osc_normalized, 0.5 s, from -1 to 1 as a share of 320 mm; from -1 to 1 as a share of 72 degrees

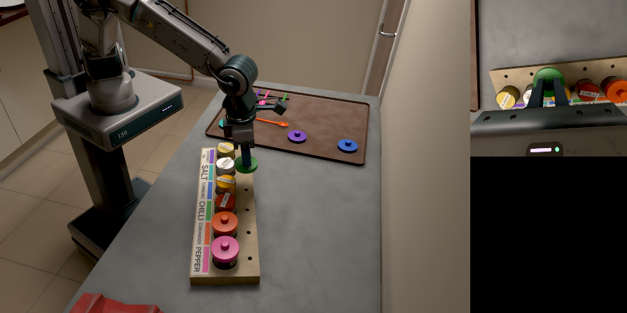R 640 -35 119, 7 7 -100, 60 -80 -1, 16. Base. Camera 1032 -592 679, -47 61 -63, 80 60 -1

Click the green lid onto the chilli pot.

[0.041, -0.284, -0.054, -0.001, -0.003, 0.015, 1.00, 0.000, 0.000, 0.000]
